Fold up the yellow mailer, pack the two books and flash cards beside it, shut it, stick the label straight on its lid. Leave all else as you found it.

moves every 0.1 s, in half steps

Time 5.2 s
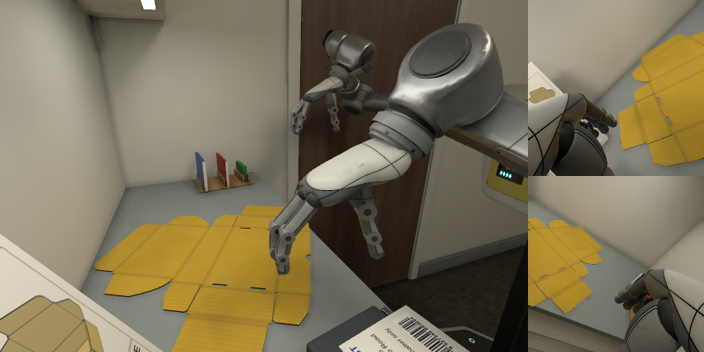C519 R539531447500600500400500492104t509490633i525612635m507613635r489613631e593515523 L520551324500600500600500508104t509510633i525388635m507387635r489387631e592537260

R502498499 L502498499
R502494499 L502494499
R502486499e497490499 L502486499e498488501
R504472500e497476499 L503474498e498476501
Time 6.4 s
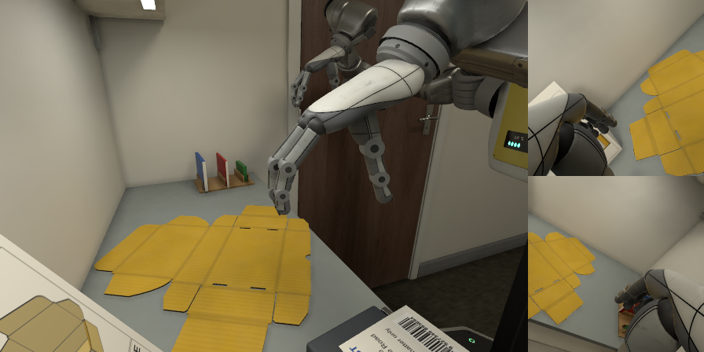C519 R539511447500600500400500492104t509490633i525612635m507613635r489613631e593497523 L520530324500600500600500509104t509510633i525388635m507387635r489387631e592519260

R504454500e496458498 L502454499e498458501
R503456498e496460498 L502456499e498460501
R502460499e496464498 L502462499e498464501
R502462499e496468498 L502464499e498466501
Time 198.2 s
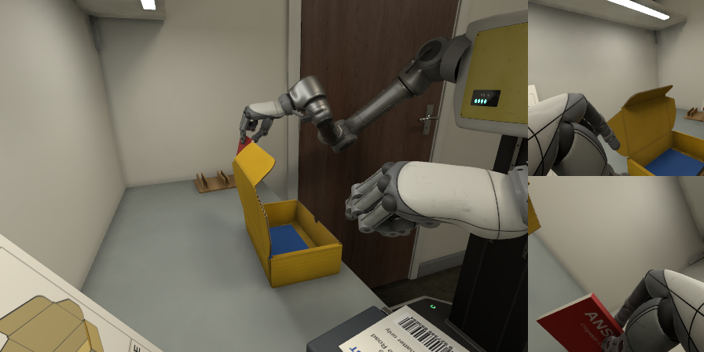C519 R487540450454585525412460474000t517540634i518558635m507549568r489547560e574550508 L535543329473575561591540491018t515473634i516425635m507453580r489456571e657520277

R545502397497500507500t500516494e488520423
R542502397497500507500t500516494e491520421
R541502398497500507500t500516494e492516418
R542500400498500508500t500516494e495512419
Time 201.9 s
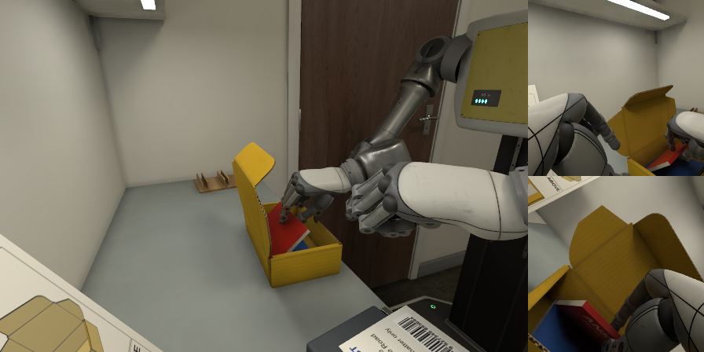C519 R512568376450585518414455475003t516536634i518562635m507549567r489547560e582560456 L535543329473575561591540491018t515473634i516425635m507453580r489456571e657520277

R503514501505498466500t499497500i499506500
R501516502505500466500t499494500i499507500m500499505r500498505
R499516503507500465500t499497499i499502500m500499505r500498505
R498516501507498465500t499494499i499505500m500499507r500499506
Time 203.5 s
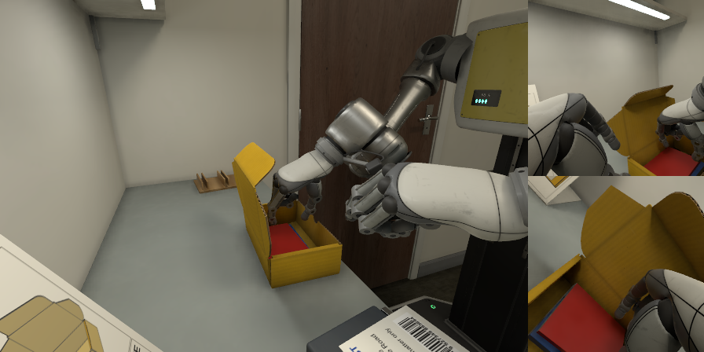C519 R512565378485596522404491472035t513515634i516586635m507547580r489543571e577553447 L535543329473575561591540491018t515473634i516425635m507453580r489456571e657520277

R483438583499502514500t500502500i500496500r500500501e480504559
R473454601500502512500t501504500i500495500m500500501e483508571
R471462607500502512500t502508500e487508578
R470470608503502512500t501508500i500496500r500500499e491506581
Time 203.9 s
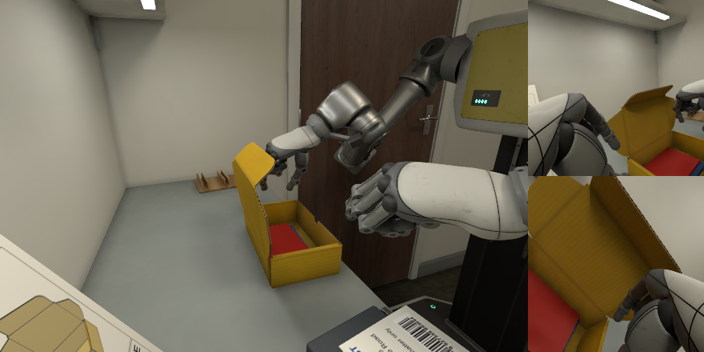C519 R506555399476595522405482473028t514520634i516582635m507547580r489543572e574555462 L535543329473575561591540491018t515473634i516425635m507453580r489456571e657520277

R471474607502500511500t500502500i500496500e493504581
R471480609502500508500t500501500e496502582
R468486609503502505500t500499500i500499500e497498579
R466490610505502504500t500506499i500494499m500500498r500500499e501494579
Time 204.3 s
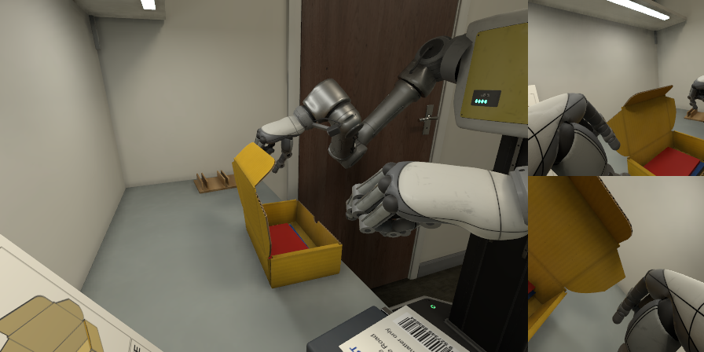C519 R499551422471593524406477473024t514522634i517579635m507547580r489543571e573556480 L535543329473575561591540491018t515473634i516425635m507453580r489456571e657520277

R468494609505502504500t500501500i499499500m500500499r500500501e504494580
R469496610t500503500i500497500r500500501
R471500609502500503500t500508499i501492499m500500498r500500498
R473504610504496502500t500500501i500499500m500500501r500500499
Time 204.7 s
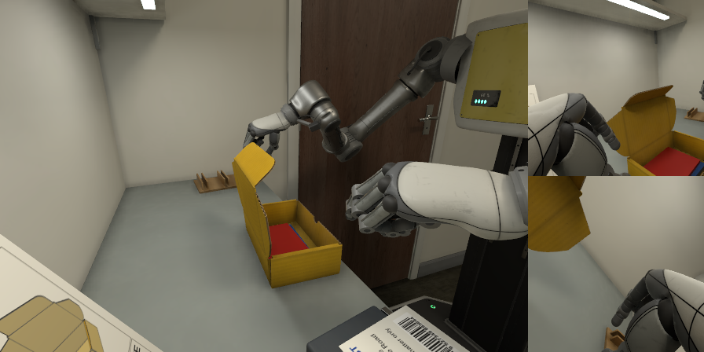C519 R492551445469591526407476472015t515529633i517572635m507547578r489543570e576555498 L535543329473575561591540491018t515473634i516425635m507453580r489456571e657520277

R474510612504494502500i499504501r500500501
R474514612501494502500t499495501i499506501e531486589
R476514611501494502500r500500501
R478514610501494502500
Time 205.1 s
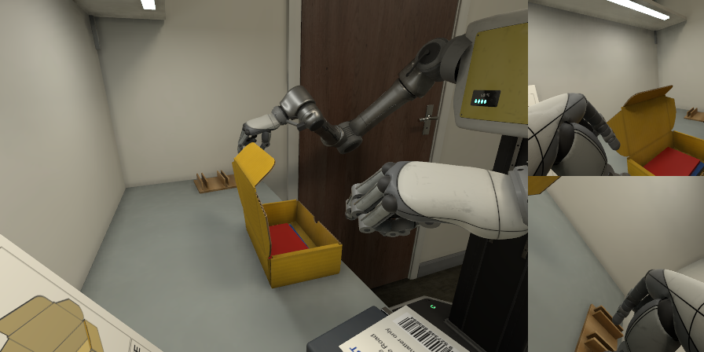C519 R486554468467591526409476467022t514524634i516578636m507547580r489543572e582552517 L535543329473575561591540491018t515473634i516425635m507453580r489456571e657520277

R478516610503494501500
R476516611503494501500
R478512602502494503500
R489506566
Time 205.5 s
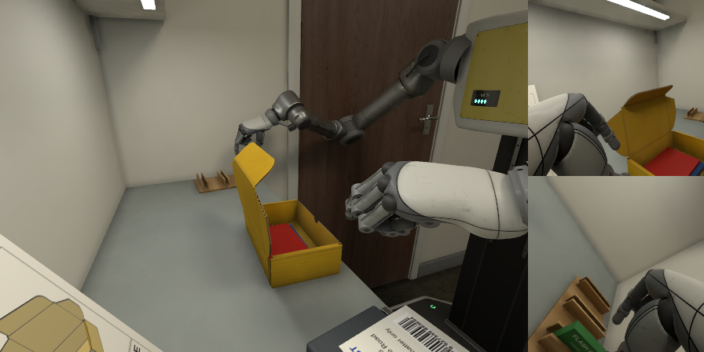C519 R481558491465590526410476463022t514524634i516578636m507547580r489543572e589548531 L535543329473575561591540491018t515473634i516425635m507453580r489456571e657520277

hold
R503500501500500500500
hold
R502498499
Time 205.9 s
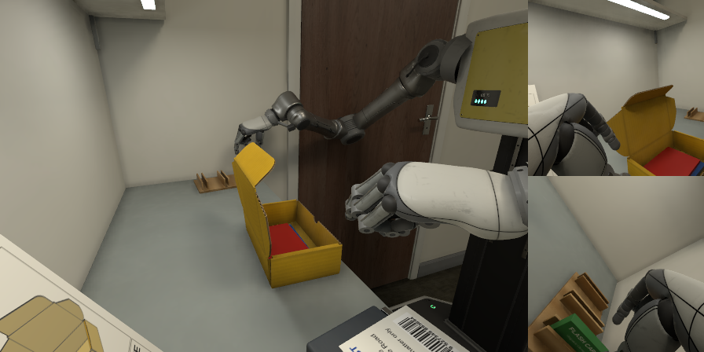C519 R481558491465590526410476463022t514524634i516578636m507547580r489543572e591547533 L535543329473575561591540491018t515473634i516425635m507453580r489456571e657520277

hold
hold
hold
R503498498
hold
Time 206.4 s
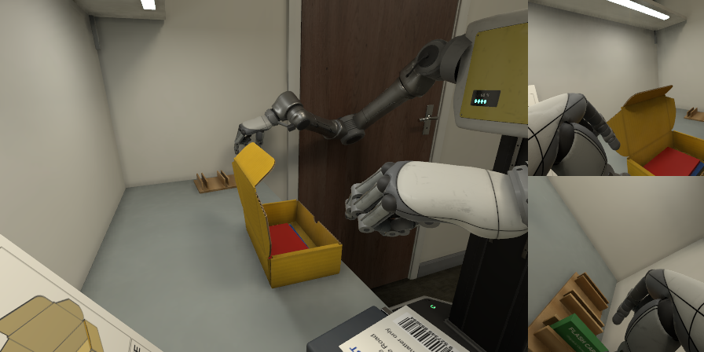C519 R481558491465590526410476463022t514524634i516578636m507547580r489543572e591547533 L535543329473575561591540491018t515473634i516425635m507453580r489456571e657520277

hold
hold
R489530493502500496500t500502500i500499500
R477560489503500493500t501507499i501494499m500500499r500500499
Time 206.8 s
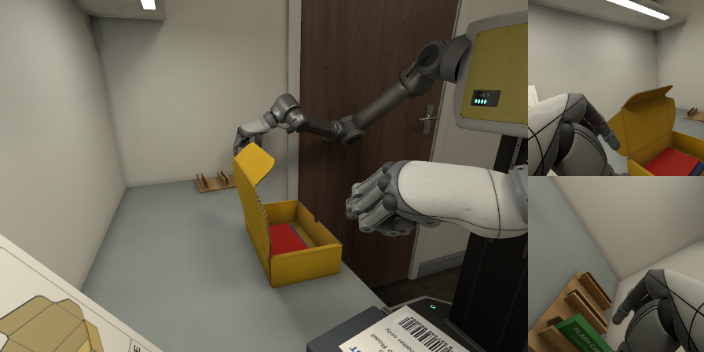C519 R479563490467591526410478462021t514525634i516577636m507547580r489543572e590548532 L535543329473575561591540491018t515473634i516425635m507453580r489456571e657520277

R482566490t500503500i500498500m500500501
R493550497t501504500i500496500m500500501
R502528499t500499500i500501500
Rt501507499i501493499m500500498r500500499
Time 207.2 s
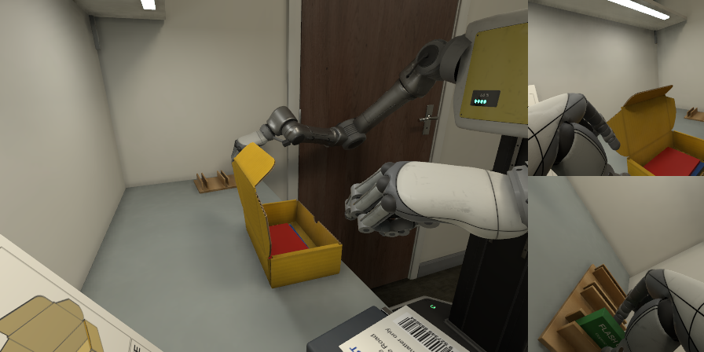C519 R477572489468591527410479462015t515529634i517574635m507547581r489543571e590551528 L535543329473575561591540491018t515473634i516425635m507453580r489456571e657520277

Rt500501500i499499500m500500499r500500501
Rt500503500i499497500r500500501
R503500501t500502501i499497501m500500501
Ri500496500
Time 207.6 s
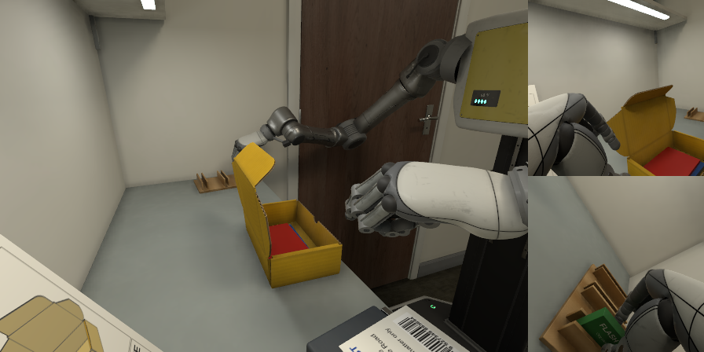C519 R477572489468591527410479462009t516533634i516570636m507547580r489543571e590551528 L535543329473575561591540491018t515473634i516425635m507453580r489456571e657520277

Rt501504500i501495500
Rt501505500i501494500
Rt501505500
Rt501505500i501494500
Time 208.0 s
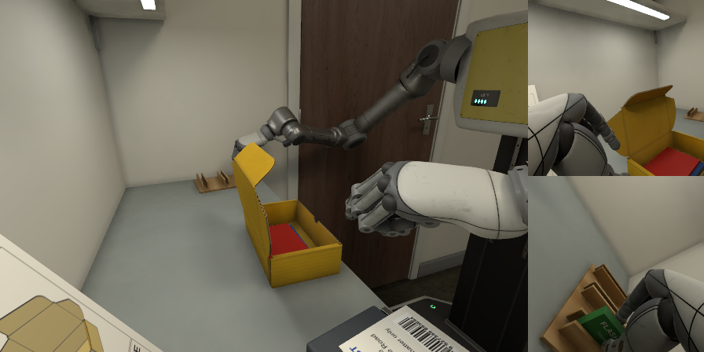C519 R478572489468591527410479462003t516537635i517565636m507547580r489543571e591551528 L535543329473575561591540491018t515473634i516425635m507453580r489456571e657520277

Rt500505498i500495498
Rt501511496i502489496m500500497r500500497
Rt502517493i503483493
Rt502517494m500500496r500500497
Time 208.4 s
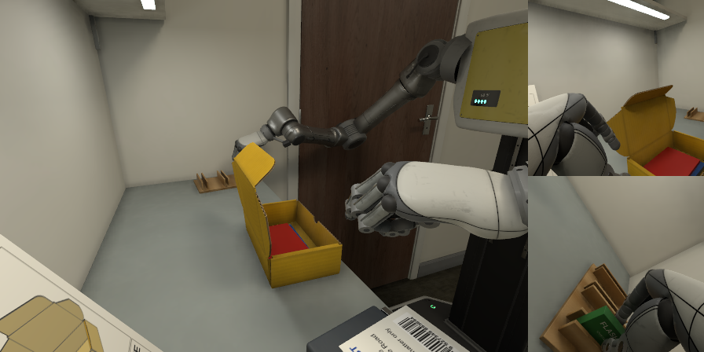C519 R477572489468591527410479462001t516538634i518563635m507547577r489543569e591551528 L535543329473575561591540491018t515473634i516425635m507453580r489456571e657520277

Rt501517494m500500497r500500497
Rt501517495m500500497r500500497
Rt501517495m500500497r500500497
Rt502517494m500500497r500501497
Rt502517494m500500497r500501497
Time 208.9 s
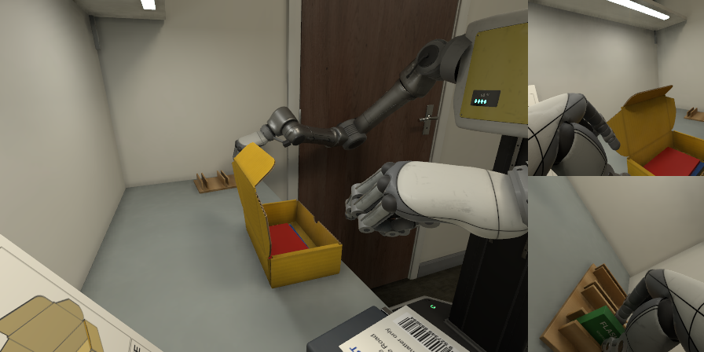C519 R478572489468591527410479462001t516538634i518563635m507547573r489544564e591551528 L535543329473575561591540491018t515473634i516425635m507453580r489456571e657520277

Rt502517494m500500497r500501497
R502492499t502517494i502483494m500500497
R502468499t502517494m500501497r500501498
R502440499t501517494
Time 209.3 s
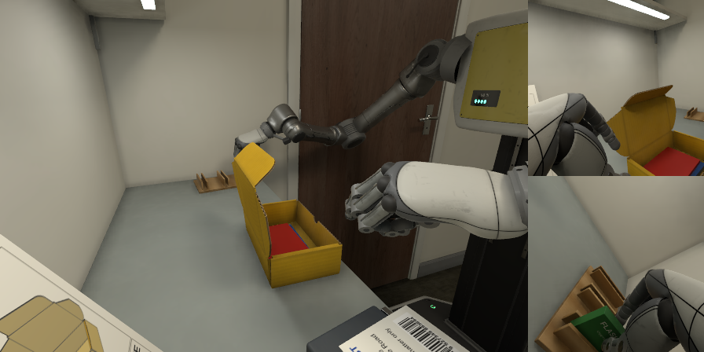C519 R477568489468591527410479462001t516538634i517563636m507548569r489545561e590550528 L535543329473575561591540491018t515473634i516425635m507453580r489456571e657520277

R502414496t502517494r500502499e469462514
R503406486t502517494m500501499
R510426452497504507500t502517494
R515458413495510515500t502517494
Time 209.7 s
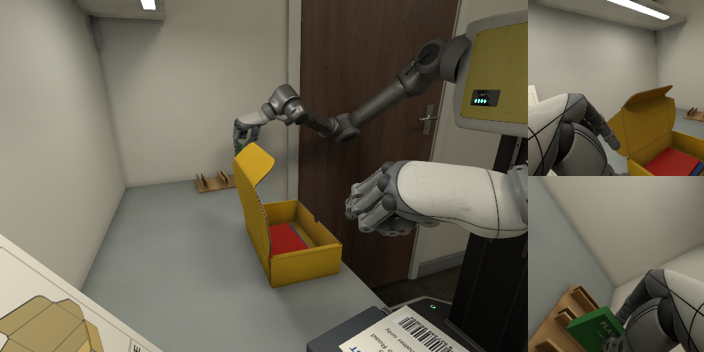C519 R479552482465590526410475465002t516538634i517563636m507549568r489547560e584545529 L535543329473575561591540491018t515473634i516425635m507453580r489456571e657520277

R518478391494514518500t502517494
R520486387494514518500t502517494
R526492388496510516500t502517494
R531496390497506514500t502517494
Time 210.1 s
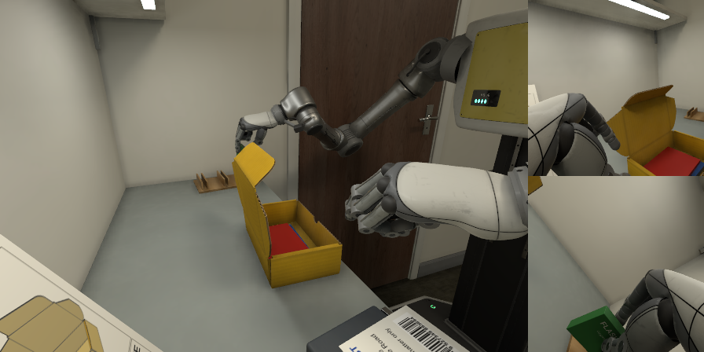C519 R483549458456586526411463474002t516538634i517563636m507549568r489547560e581554511 L535543329473575561591540491018t515473634i516425635m507453580r489456571e657520277

R536498394497502511500t502517494e492524425
R539500394496500509500t501517494e493520427
R540500396497500507500t501517494e495518426
R541502395497500507500t501517494e497516422
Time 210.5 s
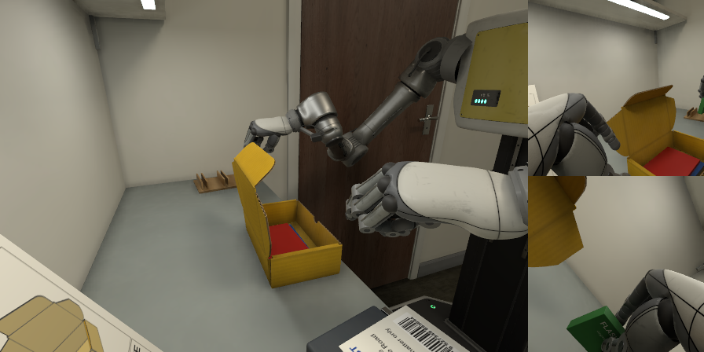C519 R491549435451584525413457475002t516538634i517563636m507549568r489547560e580559495 L535543329473575561591540491018t515473634i516425635m507453580r489456571e657520277

R541500395498500508500t501517494e499514421
R540502396498500508500t501517494e501512422
R539502394497500507500t501517494e500506420
R540504396497500507500t501517494
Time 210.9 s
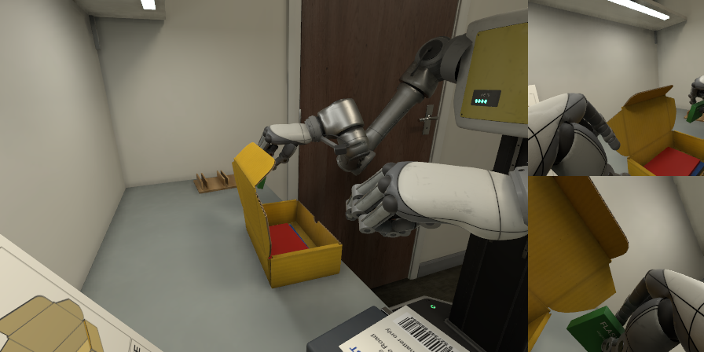C519 R499550412446581523416451476002t516538634i517563636m507549568r489547560e580562478 L535543329473575561591540491018t515473634i516425635m507453580r489456571e657520277

R538508397497498511500t501517494
R537512395495498515500t501517494e498494440
R534516395494498518500t501517494e473474456
R533520400494500518500t501517494e470470455
